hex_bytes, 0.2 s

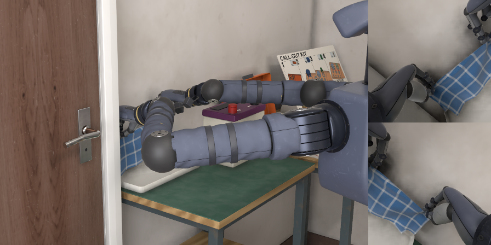R -77 533 1923, -42 85 32, -75 -52 40, 0, tips 14 40 123, 25 47 125, 6 53 123, -10 43 56, -22 42 51. L -194 540 1761, -42 85 32, 60 52 -61, 0, tips 17 -41 122, 24 -53 126, 7 -52 124, -10 -43 56, -22 -42 51. Base. Camera 687, 0 27 96, 100 0 0

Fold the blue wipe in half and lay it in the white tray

82670B8CB7FA81880EFFF8008008008008008008008008008008008008008008008248FD8B6800800800FFF800800800800800800800800800800800800800800800800800800
